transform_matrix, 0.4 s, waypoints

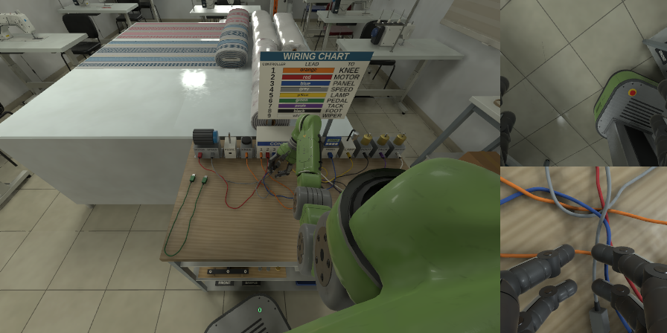R 511 -411 45, 8 41 -91, 89 38 25, 14, tips 19 -15 147, 18 15 147, -18 15 146, -18 -14 146. L 299 498 26, 0 0 -100, 38 -93 0, 126, tips 18 74 147, 18 -74 147, -18 -74 147, -18 74 147. Base. Head -30 50. Camera 99 -40 721, 56 -32 -76, -50 -87 0
right matrix: -0.446 0.891 0.082 0.511 0.829 0.378 0.412 -0.411 0.336 0.252 -0.907 0.045; gripper: 0.014; thumb: 0.019 -0.015 0.147; index: 0.018 0.015 0.147; middle: -0.018 0.015 0.146; ring: -0.018 -0.014 0.146
left matrix: 0.926 0.379 -0.003 0.299 0.379 -0.926 0.002 0.498 -0.002 -0.003 -1.000 0.026; gripper: 0.126; thumb: 0.018 0.074 0.147; index: 0.018 -0.074 0.147; middle: -0.018 -0.074 0.147; ring: -0.018 0.074 0.147
base: 0.000 0.000 0.000
head: -0.524 0.868

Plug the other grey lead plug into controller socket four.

right matrix: -0.445 0.892 0.083 0.523 0.832 0.377 0.408 -0.406 0.332 0.250 -0.909 0.035; index: 0.018 0.015 0.146; ring: -0.018 -0.015 0.147
left matrix: 0.926 0.378 -0.004 0.299 0.378 -0.926 0.001 0.499 -0.003 -0.002 -1.000 0.026
